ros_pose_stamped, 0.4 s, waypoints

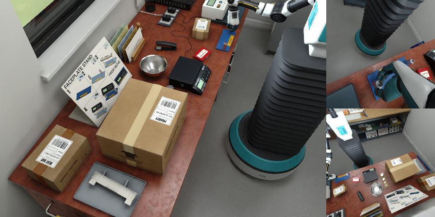R 427 -439 49, 15 -30 -94, -42 85 -33, 19, tips 14 27 124, 24 62 126, 6 60 125, -10 40 62, -21 40 56. Base. Camera 443 1312 1284, 17 -59 -79, -97 -26 -1
pose: {position: {x: 0.4267, y: -0.4389, z: 0.0492}, orientation: {x: -0.224, y: 0.960, z: -0.165, w: 0.040}}
gripper: {position: 0.0191}
thumb: {thumb_x: 0.0137, thumb_y: 0.0269, thumb_z: 0.1244}
index: {index_x: 0.0240, index_y: 0.0621, index_z: 0.1255}
middle: {middle_x: 0.0059, middle_y: 0.0600, middle_z: 0.1253}
ring: {ring_x: -0.0096, ring_y: 0.0402, ring_z: 0.0615}
little: {little_x: -0.0208, little_y: 0.0400, little_z: 0.0557}
base: {forward: 0.0000, left: 0.0000, turn_left: 0.000}

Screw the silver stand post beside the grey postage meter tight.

pose: {position: {x: 0.4273, y: -0.4408, z: 0.0479}, orientation: {x: 0.195, y: 0.965, z: -0.170, w: -0.039}}
gripper: {position: 0.0036}
thumb: {thumb_x: 0.0189, thumb_y: 0.0548, thumb_z: 0.1144}
index: {index_x: 0.0212, index_y: 0.0485, index_z: 0.1205}
middle: {middle_x: 0.0050, middle_y: 0.0460, middle_z: 0.1194}
ring: {ring_x: -0.0095, ring_y: 0.0410, ring_z: 0.0569}
little: {little_x: -0.0211, little_y: 0.0409, little_z: 0.0523}
base: {forward: -0.0001, left: 0.0000, turn_left: 0.000}
